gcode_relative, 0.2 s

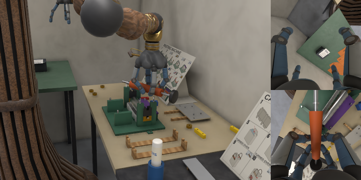R 455 -324 194, 0 -1 -100, 99 -17 0, 37, tips 0 -30 176, 28 3 176, 4 27 176, -27 -3 176. L 204 660 383, 0 0 -100, 0 -100 0, 195, tips 0 110 179, 110 0 179, 0 -110 179, -110 0 179. Base. Camera 51 -1338 605, 30 89 -35, 95 -31 2

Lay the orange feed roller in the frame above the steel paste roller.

T1 G91 G1 X-0.3 Y27.2 Z2.6 A0.2 B-0.3 C-7.7 S22.6
T1 M100 (thumb) 0.0 -1.0 0.8
T1 M100 (middle) -0.9 0.0 0.0
